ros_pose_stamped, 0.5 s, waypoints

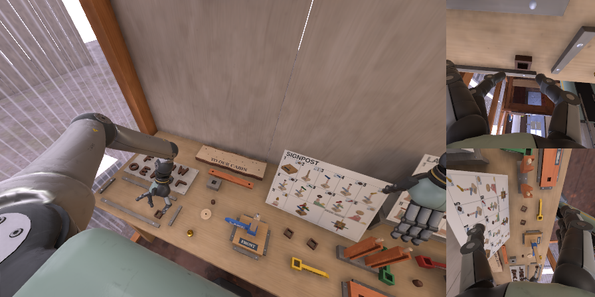R 503 -356 357, -6 0 -100, -100 -4 6, 126, tips 0 -75 145, 23 74 147, 0 74 147, -23 74 147. L 338 451 52, -50 7 -86, -5 -100 -5, 52, tips 0 36 145, 23 -103 129, 0 -34 146, -23 -102 129. Base. Camera 130 30 833, 64 26 -73, 37 -93 0
right_pose: {position: {x: 0.5034, y: -0.3561, z: 0.3566}, orientation: {x: 0.722, y: -0.691, z: -0.021, w: 0.020}}
right_gripper: {position: 0.1261}
right_thumb: {thumb_x: 0.0000, thumb_y: -0.0753, thumb_z: 0.1451}
right_index: {index_x: 0.0230, index_y: 0.0737, index_z: 0.1467}
right_middle: {middle_x: 0.0000, middle_y: 0.0737, middle_z: 0.1467}
right_ring: {ring_x: -0.0230, ring_y: 0.0736, ring_z: 0.1467}
left_pose: {position: {x: 0.3376, y: 0.4515, z: 0.0525}, orientation: {x: -0.965, y: 0.018, z: 0.261, w: 0.029}}
left_gripper: {position: 0.0520}
left_thumb: {thumb_x: 0.0000, thumb_y: 0.0359, thumb_z: 0.1447}
left_index: {index_x: 0.0230, index_y: -0.1033, index_z: 0.1285}
left_middle: {middle_x: 0.0000, middle_y: -0.0339, middle_z: 0.1462}
left_ring: {ring_x: -0.0230, ring_y: -0.1022, ring_z: 0.1292}
base: {forward: 0.0000, left: 0.0000, turn_left: 0.000}

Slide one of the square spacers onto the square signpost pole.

right_pose: {position: {x: 0.5035, y: -0.3564, z: 0.3567}, orientation: {x: 0.723, y: -0.691, z: -0.021, w: 0.019}}
right_index: {index_x: 0.0230, index_y: 0.0736, index_z: 0.1468}
right_middle: {middle_x: 0.0000, middle_y: 0.0736, middle_z: 0.1468}
left_pose: {position: {x: 0.3268, y: 0.4528, z: 0.0153}, orientation: {x: -0.965, y: 0.018, z: 0.259, w: 0.029}}
left_gripper: {position: 0.0459}
left_thumb: {thumb_x: 0.0000, thumb_y: 0.0325, thumb_z: 0.1447}
left_index: {index_x: 0.0230, index_y: -0.1023, index_z: 0.1286}
left_middle: {middle_x: 0.0000, middle_y: -0.0319, middle_z: 0.1462}
left_ring: {ring_x: -0.0230, ring_y: -0.1034, ring_z: 0.1292}
base: {forward: 0.0000, left: -0.0001, turn_left: 0.000}
